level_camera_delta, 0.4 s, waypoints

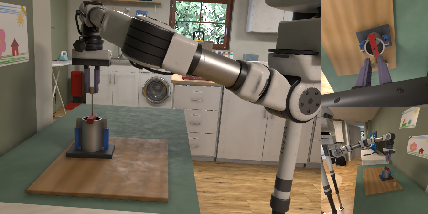R -204 151 918, 0 100 2, -100 0 -3, 14. Base. Camera 372, 1 21 98, 100 -5 0

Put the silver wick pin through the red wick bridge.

R499555500500500500486
